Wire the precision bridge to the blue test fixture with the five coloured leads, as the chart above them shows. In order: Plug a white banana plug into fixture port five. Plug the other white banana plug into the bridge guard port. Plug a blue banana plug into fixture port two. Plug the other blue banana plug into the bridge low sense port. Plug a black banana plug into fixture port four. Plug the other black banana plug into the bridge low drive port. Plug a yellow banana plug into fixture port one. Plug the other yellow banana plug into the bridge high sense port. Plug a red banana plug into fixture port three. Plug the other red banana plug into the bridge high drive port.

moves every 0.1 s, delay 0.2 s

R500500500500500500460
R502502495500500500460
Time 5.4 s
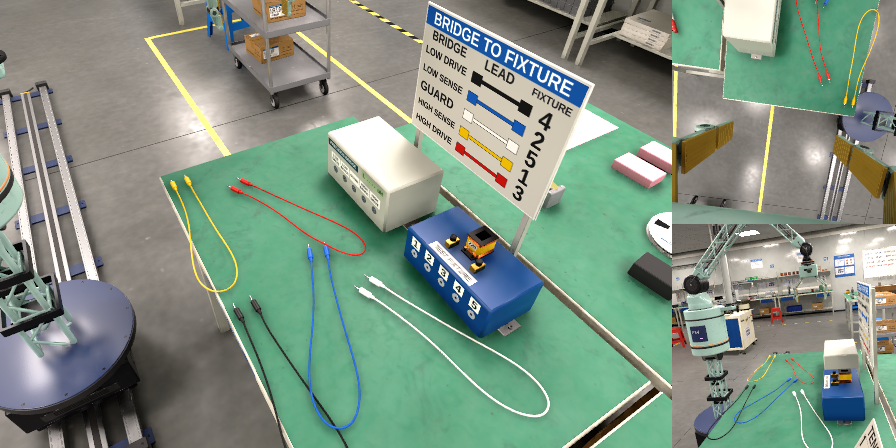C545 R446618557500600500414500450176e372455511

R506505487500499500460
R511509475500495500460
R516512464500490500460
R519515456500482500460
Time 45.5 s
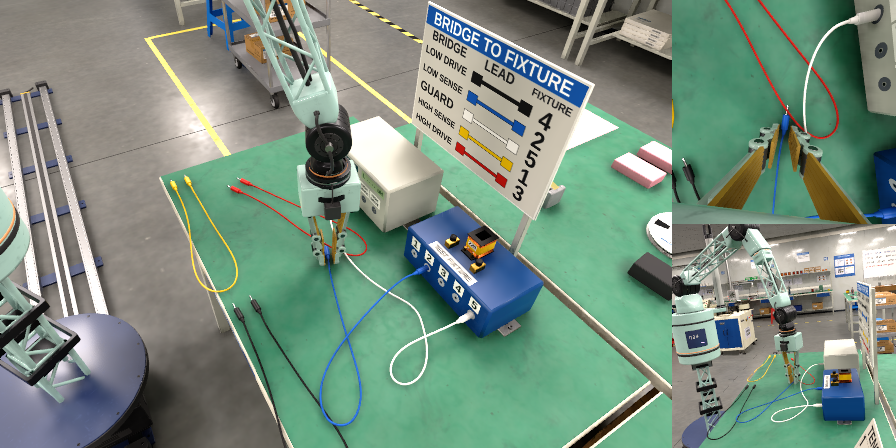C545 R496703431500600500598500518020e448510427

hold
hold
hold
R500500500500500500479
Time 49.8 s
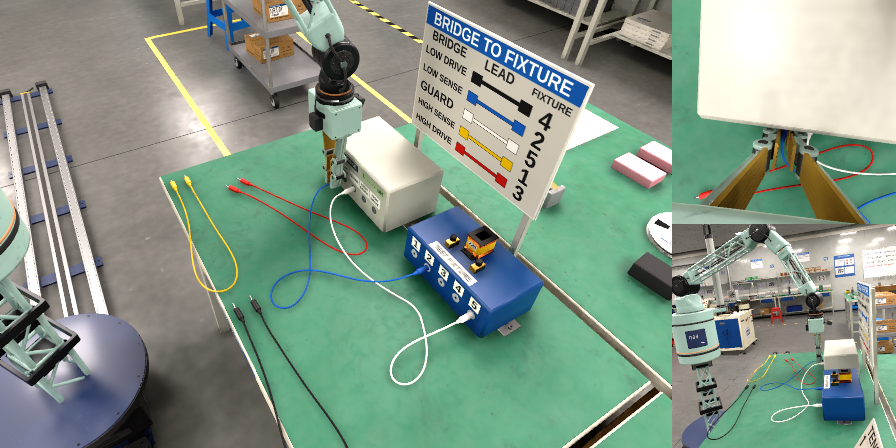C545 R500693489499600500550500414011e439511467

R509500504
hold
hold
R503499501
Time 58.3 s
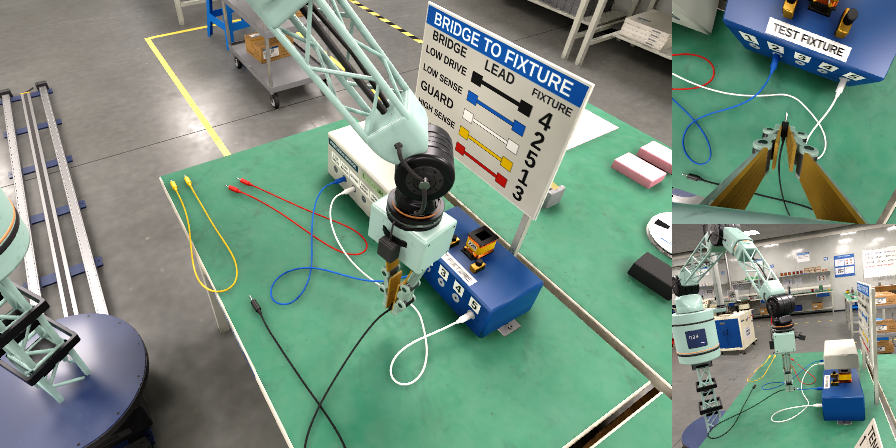C545 R535686383497600500560502420011e452525395

R529518509
R517514507500500496500
R509508505
R504503503
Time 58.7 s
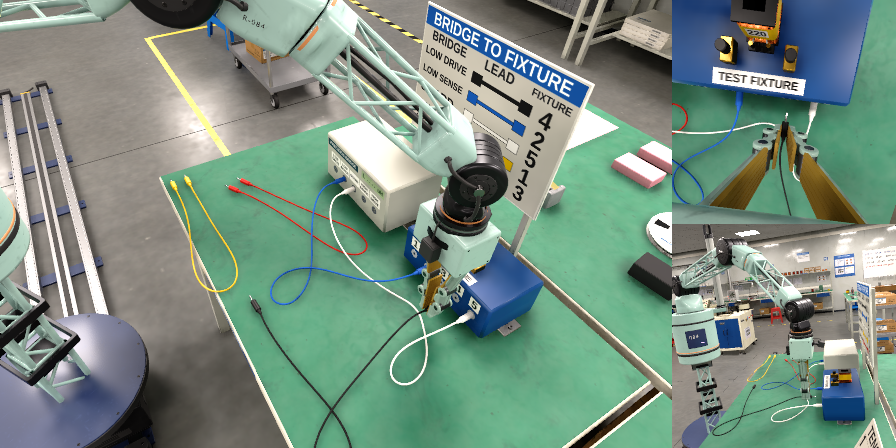C545 R551692387497600500550502414011e456542397

hold
hold
hold
R503501502
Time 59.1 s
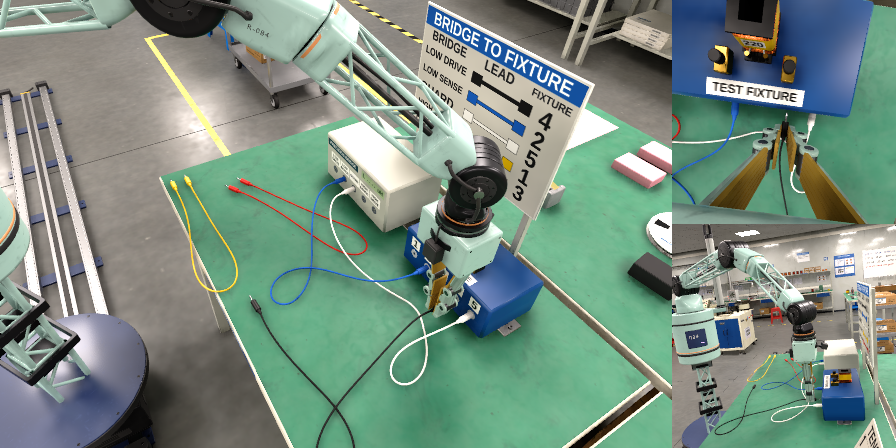C545 R553693388500600500550500414011e456542398

R506500504
R507501505
R508500504
R508501504
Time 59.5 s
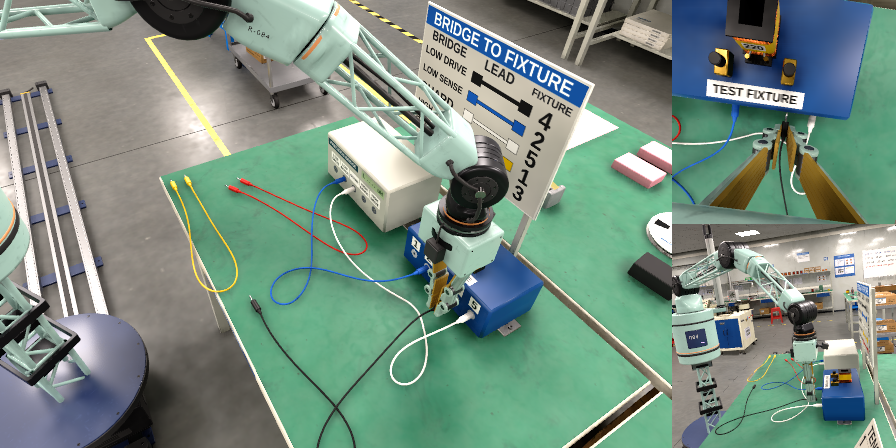C545 R554693389500600500551500414011e456544399

R509501505
R510500506500500499500
R511500506
R509500505
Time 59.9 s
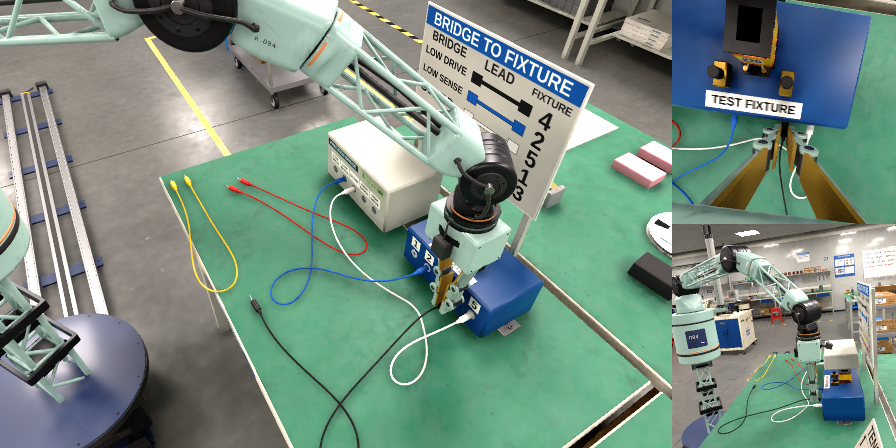C545 R557693390499600500550500414011e457549400

R508501504
hold
hold
R503500502
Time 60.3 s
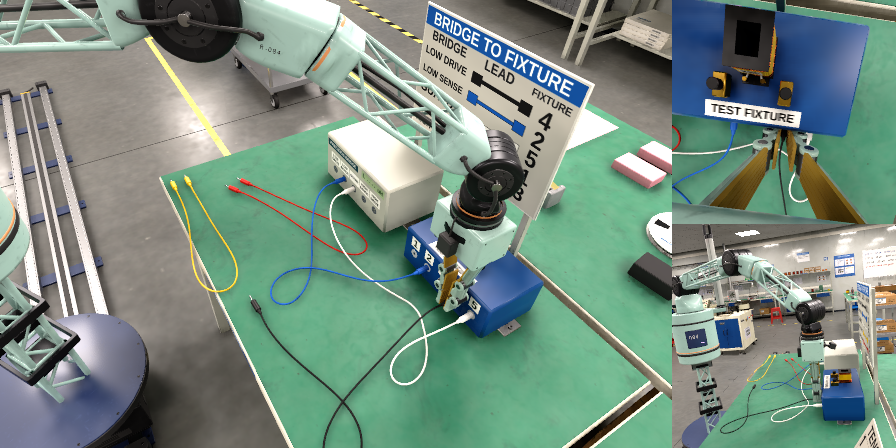C545 R559693391499600500550500414011e457551401

R501500501
R500500500
R499500499
hold
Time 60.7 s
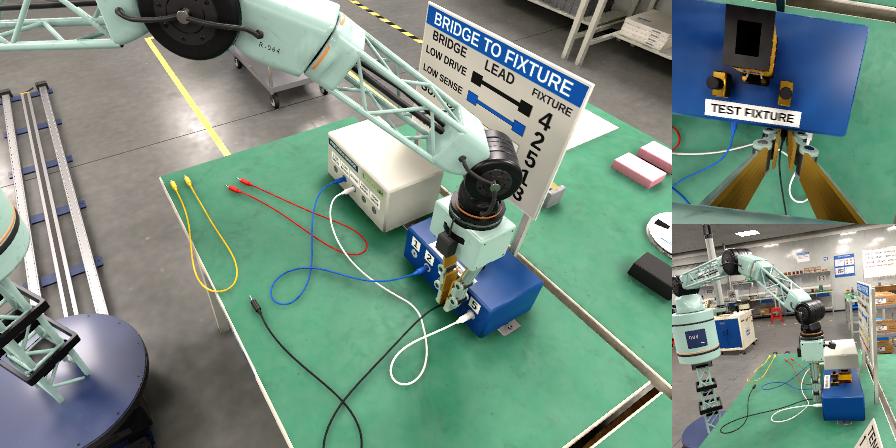C545 R559693391500600499550500414011e457549401

R499500500
hold
hold
R499500500500500500516
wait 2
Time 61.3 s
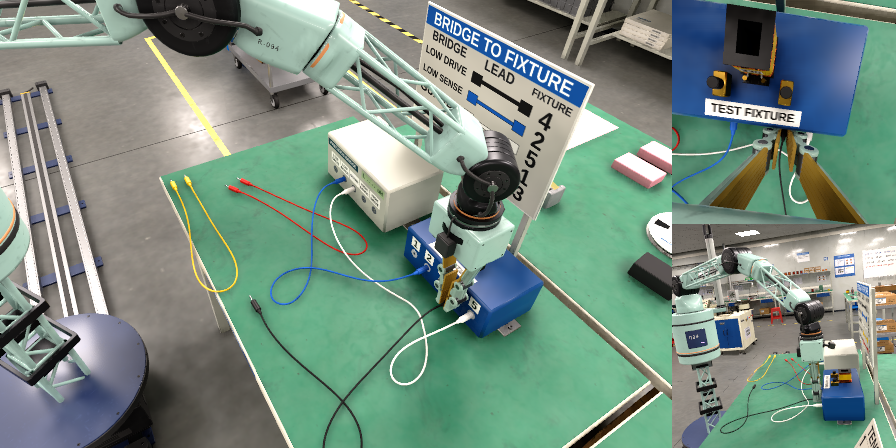C545 R559693391500600500550500414011e457549401

hold
hold
hold
R499495499
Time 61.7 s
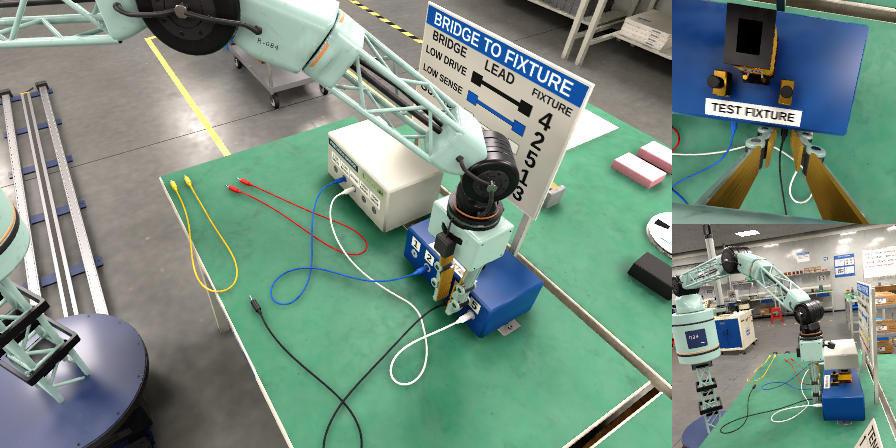C545 R558693391500600500550500414027e457549401

R498487499
R491479499
R480475500
R467478501500496501500
